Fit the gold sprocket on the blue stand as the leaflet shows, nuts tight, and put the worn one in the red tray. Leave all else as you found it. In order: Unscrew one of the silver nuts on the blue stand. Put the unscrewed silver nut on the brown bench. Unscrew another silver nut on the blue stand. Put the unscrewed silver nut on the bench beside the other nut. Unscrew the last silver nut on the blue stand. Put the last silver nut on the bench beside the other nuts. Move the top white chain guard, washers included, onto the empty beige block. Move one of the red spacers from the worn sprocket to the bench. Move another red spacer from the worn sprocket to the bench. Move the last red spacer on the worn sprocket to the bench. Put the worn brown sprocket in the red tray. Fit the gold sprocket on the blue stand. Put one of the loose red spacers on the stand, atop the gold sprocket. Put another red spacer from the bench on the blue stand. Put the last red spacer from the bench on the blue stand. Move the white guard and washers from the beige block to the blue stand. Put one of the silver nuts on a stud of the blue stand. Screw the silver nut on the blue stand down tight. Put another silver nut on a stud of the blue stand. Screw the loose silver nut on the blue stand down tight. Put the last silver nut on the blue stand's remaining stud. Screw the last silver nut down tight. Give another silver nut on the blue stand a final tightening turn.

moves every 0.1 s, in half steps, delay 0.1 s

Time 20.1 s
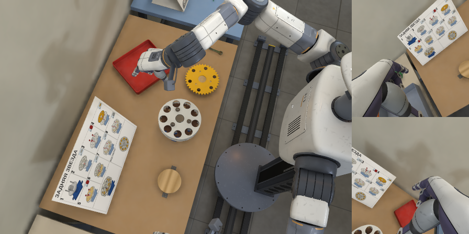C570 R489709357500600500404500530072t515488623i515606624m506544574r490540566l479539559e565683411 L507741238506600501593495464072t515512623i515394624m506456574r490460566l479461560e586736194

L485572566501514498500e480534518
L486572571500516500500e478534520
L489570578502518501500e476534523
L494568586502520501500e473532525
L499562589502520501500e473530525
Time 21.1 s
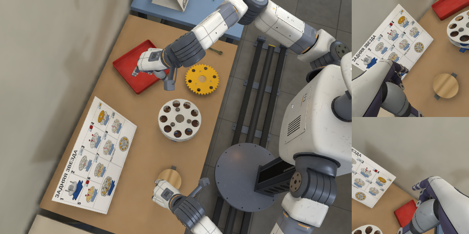C570 R489709357500600500404500530072t515488623i515606624m506544574r490540566l479539559e565683411 L505773277506600500577495437072t515512623i515394624m506456574r490460566l479461560e574750205

L522534579501522506500e472512523
L525530574502520504500e476510520
L525526565502520504500e477504519
L524522557501518503500e480506518
L522518549501516503500e481504516
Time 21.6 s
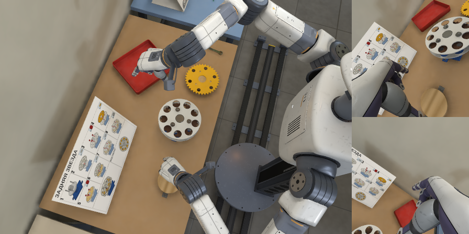C570 R489709357500600500404500530072t515488623i515606624m506544574r490540566l479539559e565683411 L511782299502600500562498421072t515512623i515394624m506456574r490460566l479461560e565752212

L520516540501514503500e484502514
L516512531501510503500e488502509
L511508523501508503500e491502506
L508506514e495500504
L503502507
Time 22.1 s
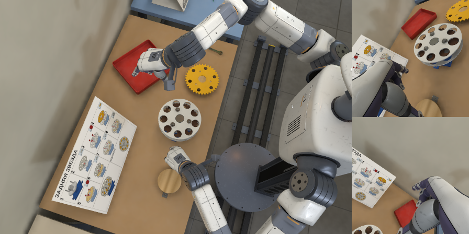C570 R489709357500600500404500530072t515488623i515606624m506544574r490540566l479539559e565683411 L516785308500600500554500416072t515512623i515394624m506456574r490460566l479461560e562753214

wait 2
L500500500
hold
R500504493496500500500
R501510484488498500500
R501516472482498498500e500510504
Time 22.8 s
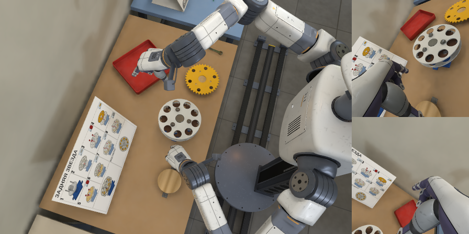C570 R489709356500600498404501530072t515488623i515606624m506544574r490540566l479539559e565684412 L516786308500600500554500416072t515512623i515394624m506456574r490460566l479461560e562753214

R500520462473498498500e498510503
R500522451464500497500e497516505
R504524441457500494500e496524510
R508522434449502492500e499526513
R511520425441504489500e499530513
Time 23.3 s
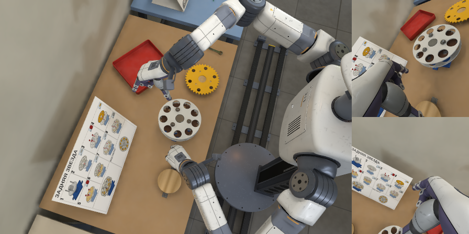C570 R489714345503596473404510527072t515488623i515606624m506544574r490540566l479539559e565688413 L516785308500600500554500416072t515512623i515394624m506456574r490460566l479461560e562753214

R516512418432506484500e497536512
R518502414426508480500e499540516
R518490417418512473500e499542516
R520478423413516465500e501548517
R516464432406520458500e503550518
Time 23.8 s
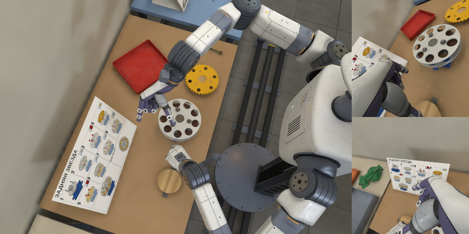C570 R494715322511563423410539518072t515488623i515606624m506544574r490540566l479539559e564696416 L516785308500600500554500416072t515512623i515394624m506456574r490460566l479461560e562753214

R509452447403524452500e506550520
R499446467401526443500e507556519
R489440488396528436500e507560516
R480442509393528429500e508560514
R472444530389528422500e512568515
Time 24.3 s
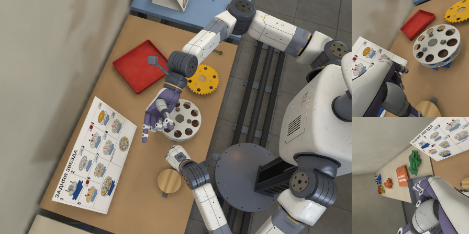C570 R494698310496470405442579478072t515488623i515606624m506544574r490540566l479539559e566712421 L516786308500600500554500416072t515512623i515394624m506456574r490460566l479461560e562753214

R464452551385526417500e513572510
R459470571384524414500
R453496586383522411500
R451528599382522410500
R455560604386522411500e526582500
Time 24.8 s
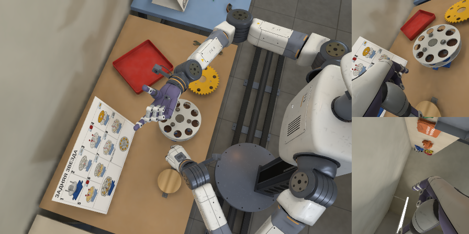C570 R483688326441427465481554418072t515488623i515606624m506544574r490540566l479539559e569726423 L516785308500600500554500416072t515512623i515394624m506456574r490460566l479461560e562753214

R464590604386524411500e529574502
R477612598391526414500e531570500
R492632589395528416500e533570497
R509646576400530419500e535566496
R528650562409532423500e535560496
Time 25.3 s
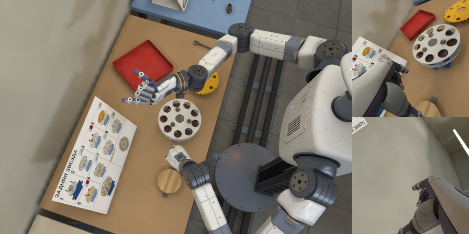C570 R474714354405493530473475407072t515488623i515606624m506544574r490540566l479539559e576745423 L516786308500600500554500416072t515512623i515394624m506456574r490460566l479461560e562753214

R543648548417534425500e535554496
R557642538426536430500e534548495
R569636526432536435500e535546493
R577622517440536437500e534542495
R578606511450534441500e529534495
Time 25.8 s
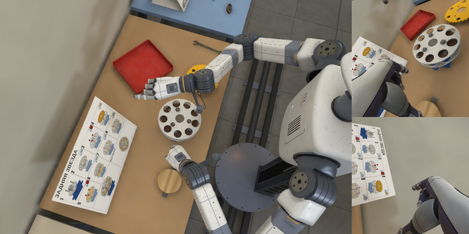C570 R486754366437571530425454452072t515488623i515606624m506544574r490540566l479539559e586759423 L516786308500600500554500416072t515512623i515394624m506456574r490460566l479461560e562753214

R577590508460532447500e526530495
R576576502466528453500e525526497
R570562501471526459500e524522496
R561550500477522465500e519518495
R552540499483518471500e514514497
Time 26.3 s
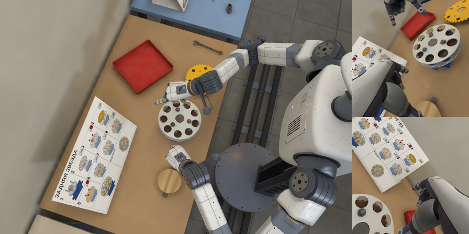C570 R508778366481598509402482489072t515488623i515606624m506544574r490540566l479539559e593766422 L516785308500600500554500416072t515512623i515394624m506456574r490460566l479461560e562753214

R542528500489514477500
R529518499493510484500
R514510500496504491500
R507504500
hold
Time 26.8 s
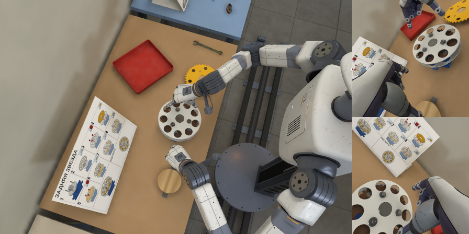C570 R518785366500600500400500501072t515488623i515606624m506544574r490540566l479539559e596769421 L516786308500600500554500416072t515512623i515394624m506456574r490460566l479461560e562753214

R500500500
hold
hold
R491510488t500511501i500489501 L500500500500502500500t500489502i500511502
R480520476 Lt500488501
R470532460t500513500i500487499 L500500500t500487501i500509501
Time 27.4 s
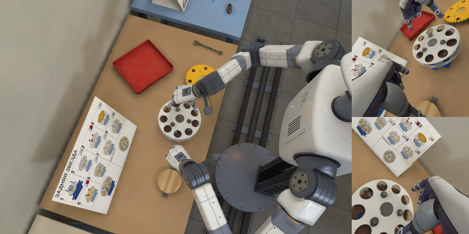C570 R517786364500600500400500500062t515494624i515598625m506544574r490540566l479539559e596770420 L516785308500600500553500415063t515506624i515401625m506456574r490460566l479461560e562753214

R463538454500502500500t500510496i500487488 Lt500497500i500504500
R464548452t500511490i500485483 Lt500497500i500503500
R469550462t501512484i501489486 Lt500496500
R483546478t501510486i501490493 Lt500481500i500517501m500500498r500500498l500500498
R494538491t501512492i501490499 Lt500493500i500507500m500500499r500500499l500500499
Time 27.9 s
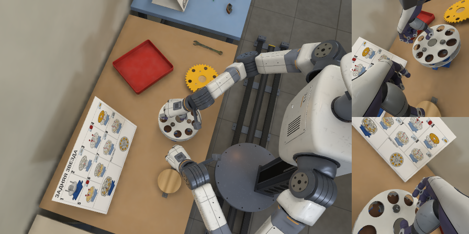C570 R509797354500600500400500501032t516513612i516577608m506544574r490540566l479539559e591772410 L516786308500600500553500415049t515496625i515409626m506456574r490460566l479461559e562753214

R498522499t500510497i501489500 Lt501481498i501520498m500500497r500500497l500499498
Rt501512499i501495500 Lt500510500i500491499m500500501r500500501l500500501
Ri501496500
Rt500500499i501494498m500500499r500500499 Lt499514500i499486500
Rt500498500i500498500m501500500 Ll500500501
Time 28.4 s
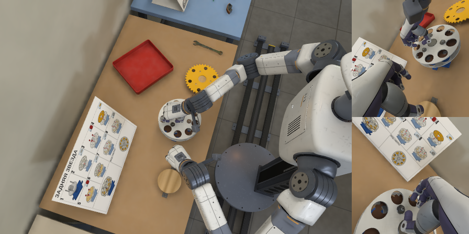C570 R509801353500600500400500501010t517529606i518565608m506543574r490540566l479539559e592773409 L516785308500600500553500415045t515494625i515412626m506456574r490460566l479461559e562753214

Rt500499500m500500501
Rt501503501m500500501
R503508499t501505498i501495497m500500499
R503522499t501512495i502487494m500500497r500500497l500500498
R501532498t500501500i500501500m499500500r500500501l500499500
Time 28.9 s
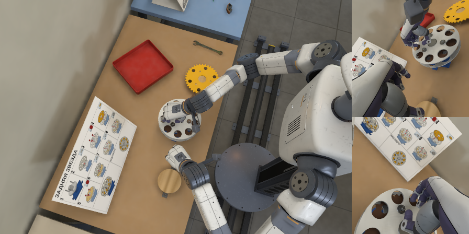C570 R509802353500600500400500501006t518531605i518561606m506543574r490540566l479539559e592773409 L516785308500600500553500415049t515496624i515410626m506456574r490460566l479461560e562753214

R501534498i499506503m500500501r500500501
R509526505l501500501e513502510
R522514521
R524502510
R515500472t500499500
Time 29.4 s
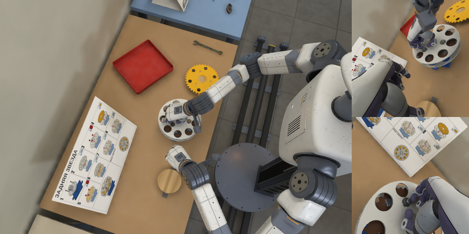C570 R512808356500600500400500501008t518531606i518564608m506543574r490540566l479539559e596775411 L516786308500600500553500415049t515496624i515410626m506456574r490460566l479461560e562753214

R491500450
R462500451498496499500
R457502478i501496498 L498502492503500499500
R472498537
R507500556
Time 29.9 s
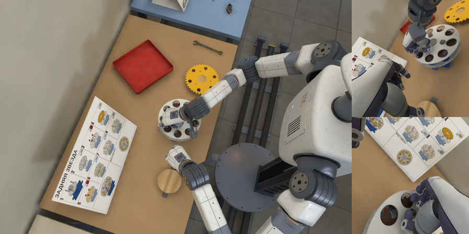C570 R506808350501600500400501501009t518530606i518564608m506543574r490540566l479539559e592774405 L516786307500600501553500415049t515496624i515410626m506456574r490460566l479461560e562753214

R540500546
R543502515t494502500
R525502459t498501500
R492500441 L499500494
R464502452i500500501e463490465
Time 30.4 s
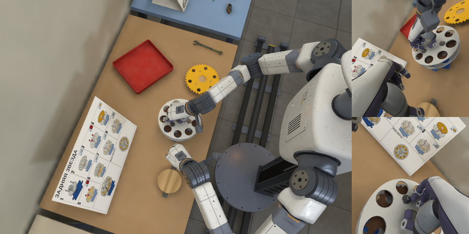C570 R512808355500600501400500503009t518530607i518564607m506543574r490540566l479539559e597776410 L516785309500600500553500415049t515496624i515410626m506456574r490460566l479461560e562753214

R460502473e467486484
R472500537
R507500556
R539502548
R543504515t492500500
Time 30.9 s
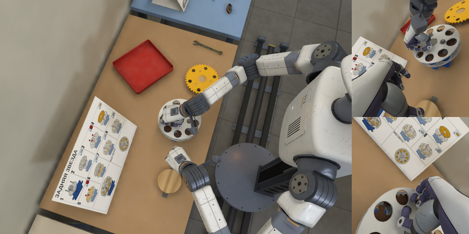C570 R508808354500600500400500501009t523529607i518565608m506543574r490540566l479539559e593774409 L516785307500600501553501415049t515496624i515410626m506456574r490460566l479461560e563753214

R525500459
R492500441
R464502452i500499500
R459502486i501495499
R474498543
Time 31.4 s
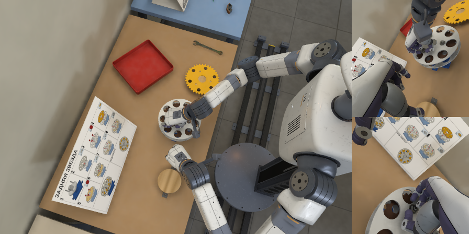C570 R507808349500600500400500501009t517530607i518564608m506543574r490540566l479539559e592775405 L516786308500600501553500415049t515496624i515410626m506456574r490460566l479461560e562753214

R508500559
R540502546e533504542
R541504514t494500499e526506523
R526502457t498500499
R494500442
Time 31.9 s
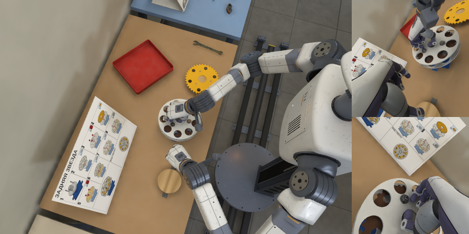C570 R512808356500600500400500501009t519530606i518564608m506543574r490540566l479539559e597775412 L516785309500600500553500415049t515496624i515410626m506456574r490460566l479461560e562753214

R464502452t499500500
R459504479i501496498
R473500540
R506498558
R540500546
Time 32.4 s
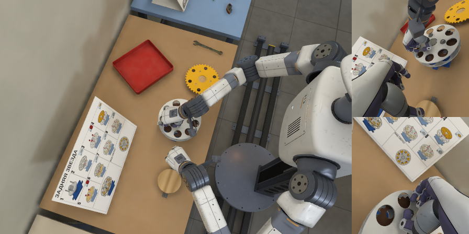C570 R506808352500600500400500500009t524530607i518564608m506543574r490540566l479539559e592774407 L516786307500600501553501415049t515496624i515410626m506456574r490460566l479461560e563753214

R544502516t493499500
R529502461t496500500
R493500444t499500500
R462500451
R453498469i500502501e465484481
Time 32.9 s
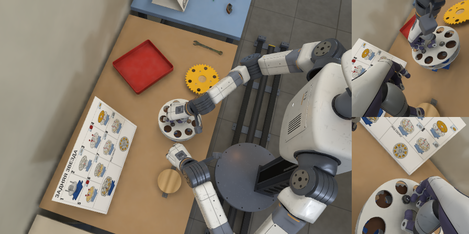C570 R511808355500600501400500504008t518530607i518562607m506543574r490540566l479539559e596776409 L517785310500600500553500415049t515496624i515410626m506456574r490460566l479461560e562753214

R471500517e488484516
R504500547e515494540
R538502545
R544504516
R526500462
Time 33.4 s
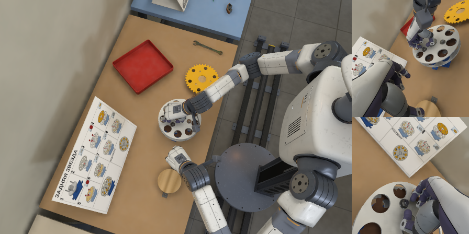C570 R511808357500600500400500501009t518529607i518564608m506543574r490540566l479539559e595774411 L516785308500600501553500415049t515496624i515410626m506456574r490460566l479461560e563753214

R492500441
R462500451i500499500
R458502476
R471500539
R506500558
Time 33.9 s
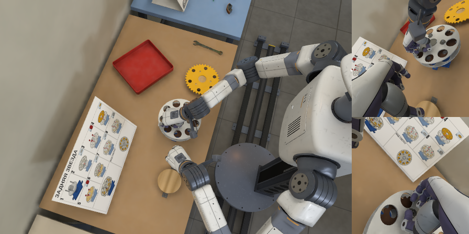C570 R506807351500600500400500500010t520529606i518564608m506543574r490540566l479539559e592774407 L516786307500600501553501415049t515496624i515410626m506456574r490460566l479461560e563753214

R540502546t497501500
R544504513t492501499
R526502457e501508484
R492500441
R462502451
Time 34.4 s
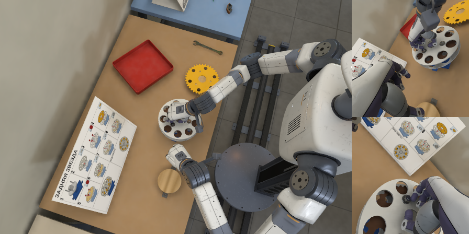C570 R512807355500600501400500503009t517530606i517565608m506543574r490540566l479539559e597776410 L516785309500600500553500415049t515496624i515410626m506456574r490460566l479461560e562753214

R460502477
R473500540
R506498558
R539502548
R543504515t494502500
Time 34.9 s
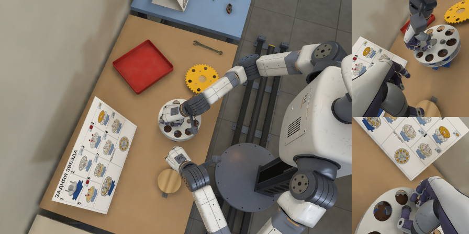C570 R508807355500600501400500501010t521529607i518564608m506543574r490540566l479539559e593774408 L516785307500600501553501415049t515496624i515410626m506456574r490460566l479461560e563753214

R526502457t499501500
R492500441
R462500451
R458502481
R473500540e491484525
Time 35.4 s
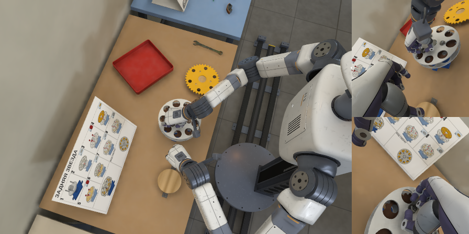C570 R508807349500600500400500501009t518530606i517565608m506543574r490540566l479539559e594776406 L516785308500600500553500415049t515496624i515410626m506456574r490460566l479461560e562753214

R499500558
R518502547
R519506523t493501500
R511504483t496501499
R502500471
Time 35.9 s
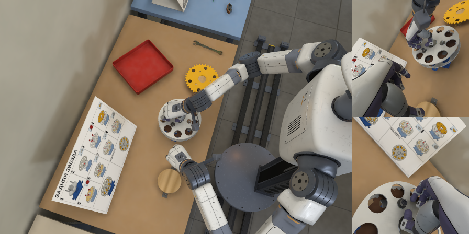C570 R509808357500600500400500501009t518530607i518564608m506543574r490540566l479539559e595774411 L516785309500600500553500415049t515496624i515410626m506456574r490460566l479461560e562753214

R501498479t499500500
hold
hold
hold
hold
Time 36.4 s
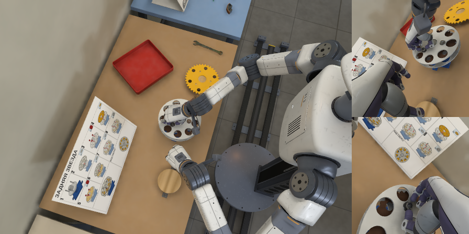C570 R509807353500600500400500501009t517530607i518564608m506543574r490540566l479539559e594775408 L516785308500600500553500415049t515496624i515410626m506456574r490460566l479461560e562753214

R499500497
R500500496
R499500497
hold
hold
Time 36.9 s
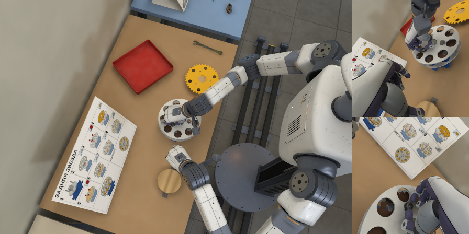C570 R509807353500600500400500501009t517530607i518564608m506543574r490540566l479539559e594775408 L516785308500600501553500415049t515496624i515410626m506456574r490460566l479461560e562753214

hold
hold
R514502516
R526502523
R522502495
R506502457
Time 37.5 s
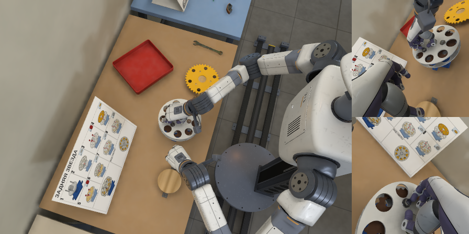C570 R512808356500600500400500501009t517530607i517565608m506543574r490540566l479539559e597776411 L516785308500600501553500415049t515496624i515410626m506456574r490460566l479461560e562753214

R477502450
R457504466i501494498
R461498521
R489498556i500499500
R526500554i500501500e528500543
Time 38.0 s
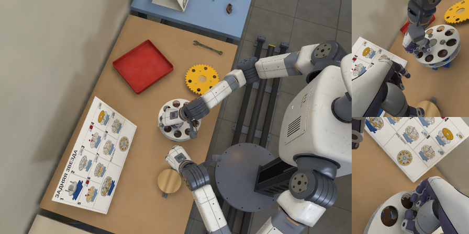C570 R506808350501600500400501501009t518529607i518563608m506543574r490540566l479539559e592775405 L516786307500600501553501415049t515496624i515410626m506456574r490460566l479461560e563753214

R545504533e533506534
R536502480t496502499
R510502443t499501499
R474500446
R457500466t501500500i501495499
